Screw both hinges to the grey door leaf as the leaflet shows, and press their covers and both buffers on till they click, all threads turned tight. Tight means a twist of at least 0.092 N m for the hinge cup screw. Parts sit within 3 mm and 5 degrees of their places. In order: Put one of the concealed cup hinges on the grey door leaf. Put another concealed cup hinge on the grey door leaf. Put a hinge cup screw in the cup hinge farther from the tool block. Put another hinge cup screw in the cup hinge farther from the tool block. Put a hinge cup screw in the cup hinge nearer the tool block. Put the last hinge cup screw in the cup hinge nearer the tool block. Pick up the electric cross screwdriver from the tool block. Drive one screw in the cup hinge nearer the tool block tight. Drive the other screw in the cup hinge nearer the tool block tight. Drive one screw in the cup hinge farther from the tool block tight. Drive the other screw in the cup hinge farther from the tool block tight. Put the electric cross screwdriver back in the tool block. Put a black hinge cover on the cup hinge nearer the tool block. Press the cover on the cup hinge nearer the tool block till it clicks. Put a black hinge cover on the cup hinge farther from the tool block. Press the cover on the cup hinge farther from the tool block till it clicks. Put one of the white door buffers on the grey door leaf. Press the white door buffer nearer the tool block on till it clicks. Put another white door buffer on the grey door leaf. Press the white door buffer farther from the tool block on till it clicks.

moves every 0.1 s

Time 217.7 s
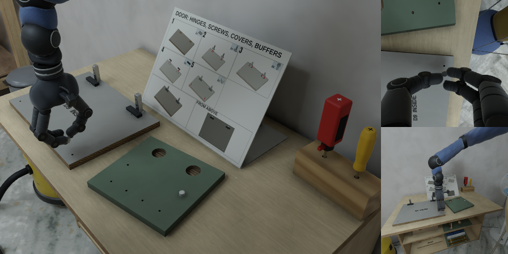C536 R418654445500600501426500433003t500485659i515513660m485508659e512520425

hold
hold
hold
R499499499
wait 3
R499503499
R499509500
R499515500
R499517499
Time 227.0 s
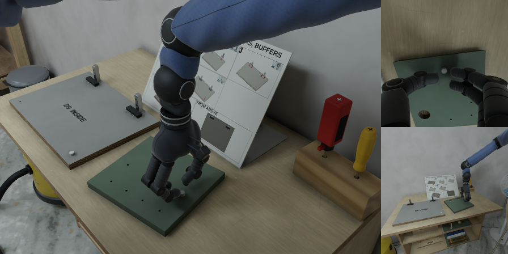C536 R488662410500600501426500433021t500478659i515521660m485521660e562522351

R499508499
R499504499
hold
hold
R499499500
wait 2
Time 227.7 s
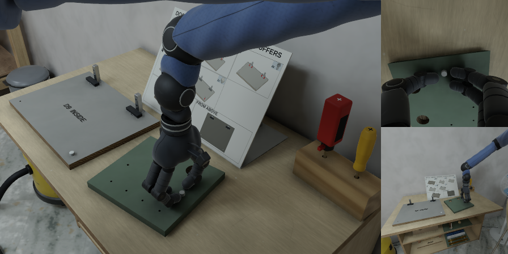C536 R488665410500600501426500433021t500478659i515521660m485521660e561524352

Rt500504500i500495500m500496500
Rm500495500
Rt500504500i500494500m500495500
Rt500504500i500494500m500495500
Ri500494500m500495500
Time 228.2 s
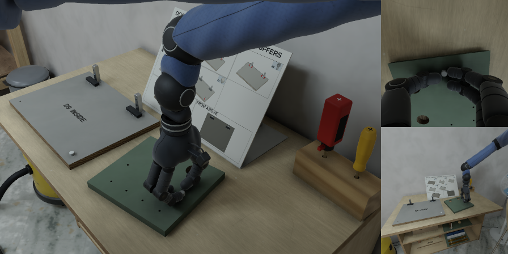C536 R488665410500600501426500433009t500483659i515514661m485515660e562524351

Rt500504500i500494500m500495500
Rt500504500i500494500m500495500
Rt500499499i500499499m500495500
Rt500500499i500498499m500498500
Rt500502498i500497498m500500499
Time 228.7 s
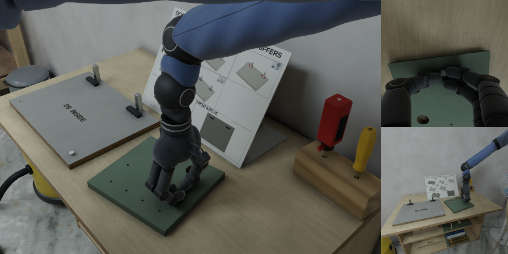C536 R488665410500600501426500433004t500484659i515511661m485509660e562524351

Rt500504498i500497498m500500499
Ri500496498
hold
Rt500503499
hold
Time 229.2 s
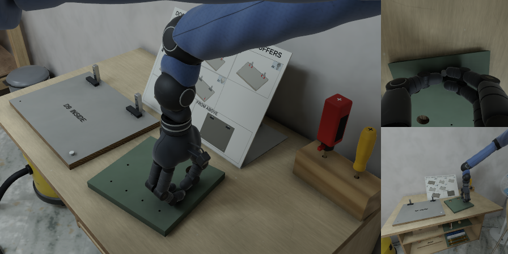C536 R488665410500600501426500433004t500484659i515512661m485509659e561524352

R498498499
R498494499t500504498
R499489500
R498483500e501489497
R495480502i500495497e500489500
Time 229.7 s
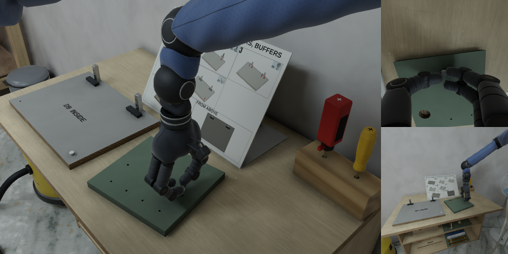C536 R488660410500600501426500433004t500484659i515512661m485509659e562521351

R486485509e497495512
R477492517e492499528
R467495526
R460496533
R455497536
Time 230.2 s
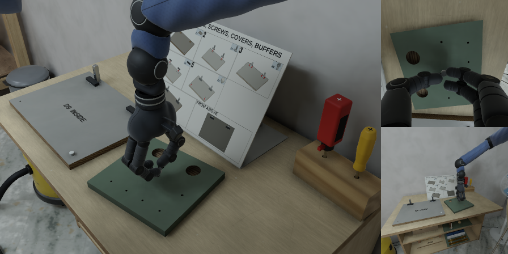C536 R473657422500600501426500433004t500484659i515512661m485509659e556520369

R454496536e473502557
R453495536e471502555
R454495536e470502551
R454496535e468504548
R454496536e466504546
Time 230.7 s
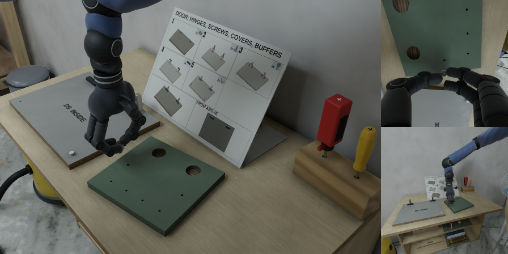C536 R449656440500600500426500433004t500484659i515512661m485509659e539522398

R454496536e464504544
R454497536e464504541
R454497536e462505539
R454496536e461503537
R454495536
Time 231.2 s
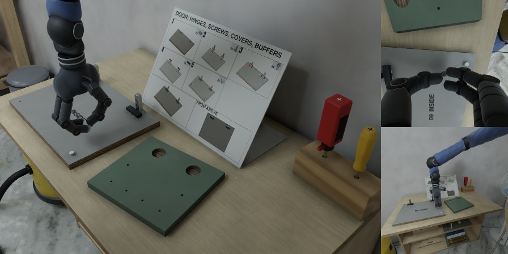C536 R425654459500600500426500433004t500484659i515512661m485509659e517523421

R454496536
R454496536
R454496537e457503529
R454496536e455500528
R454496536
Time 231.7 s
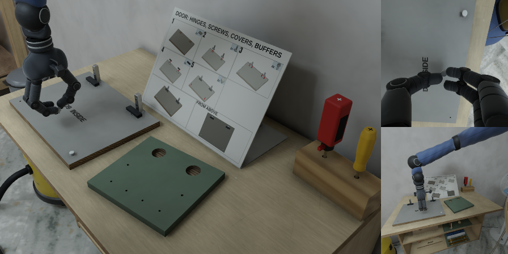C536 R401653478500600500426499433004t500484659i515512661m485509659e494524437

R454496536
R455496536
R455496536
R454496535e450502518
R454496534e447501517
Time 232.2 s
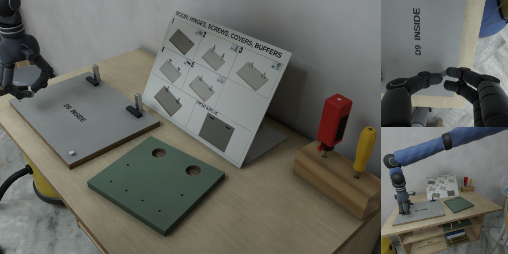C536 R377652497500600499426499433004t500484659i515512661m485509659e468526448

R457496533e449502514
R464498528e455504511
R472501521
R484504512
R493507505
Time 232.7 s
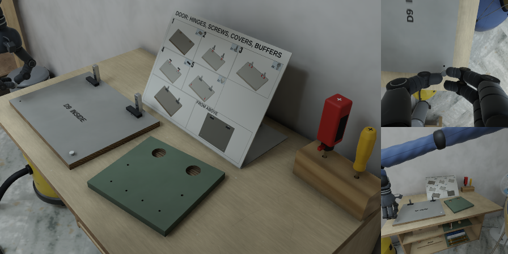C536 R362653509500600500426500433004t500484659i515512661m485509659e447527453

R499506501
R499503499
hold
R499500499501500500500
R500499500
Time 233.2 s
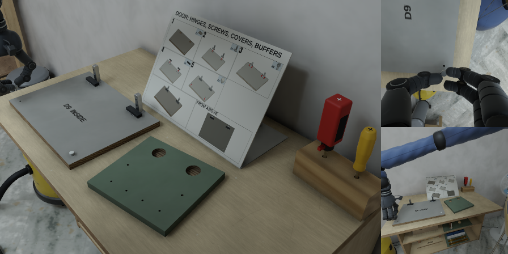C536 R362654509500600501426500433004t500484659i515512661m485509659e446528453

hold
hold
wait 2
R499503499
R499509499
R499515499
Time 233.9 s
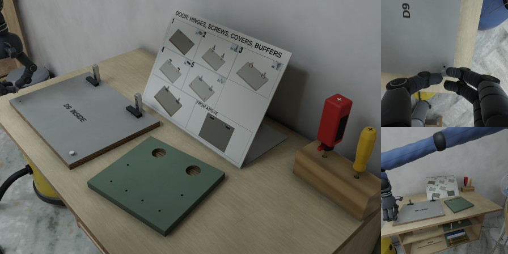C536 R362657509500600501426500433004t500484659i515512661m485509659e446530453

R499517499
R499515498
R500511499500500500500
R500507499
R499505499
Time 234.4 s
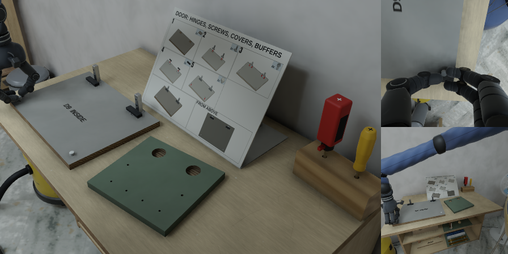C536 R362664509500600500426500433004t500484659i515512661m485509659e444535452

R499502499
hold
hold
R500500499
hold
R499500499
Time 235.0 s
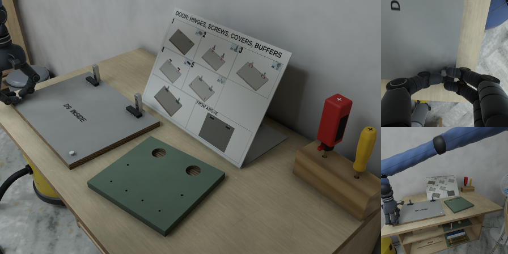C536 R362665509500600500426500433004t500484659i515512661m485509659e444535452

hold
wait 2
R500500499
hold
R500500500
hold
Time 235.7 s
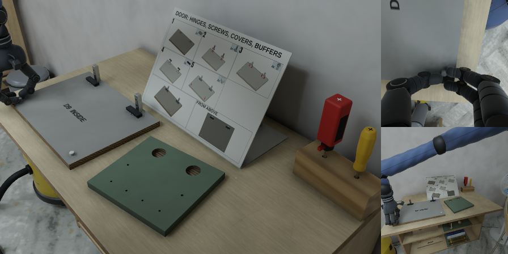C536 R362665509499600500426500433003t500485659i515512661m485509659e444536452

R499499499
hold
Rt500502499
Rt500501500i500498499
Rt500499500i500501500m500501500
Rt500498500i500503500m500503500
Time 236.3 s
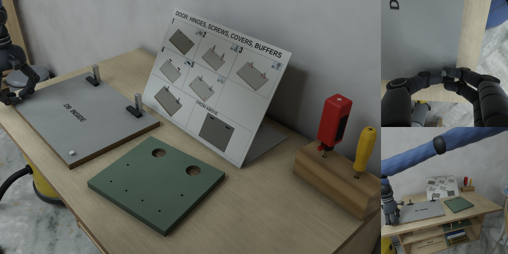C536 R362665509500600500426500433004t500484659i515512661m485509659e444536452

Rt500496500i500504500m500504500
Rt500494500i500507500m500508500
Ri500507499m500509500
Ri500505499
hold
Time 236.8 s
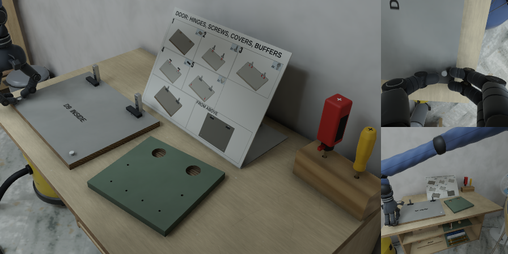C536 R362665509500600500426500433019t500478659i515520660m485519659e444536452

Rm500502501
hold
R499494499
R499489498
R496489493
R494494488
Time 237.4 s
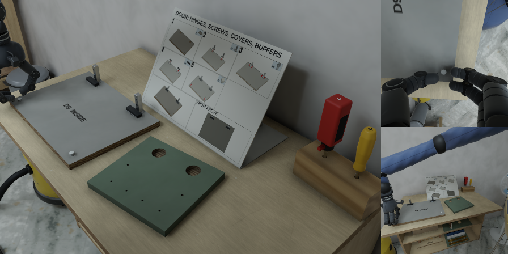C536 R361662508500600501426500433021t500478659i515521660m485521660e445534452

R494500487
R496504491
R497506495499500500500
R498507498
R499508499
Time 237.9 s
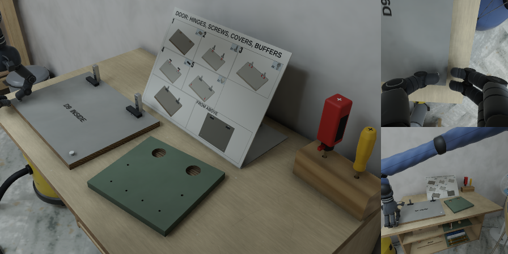C536 R360664504500600500426500433020t500478658i515521660m485521660e445536452

R499510499e495504500
R498511498e494507500
R498512498e496509499
R497512498t500498505
hold
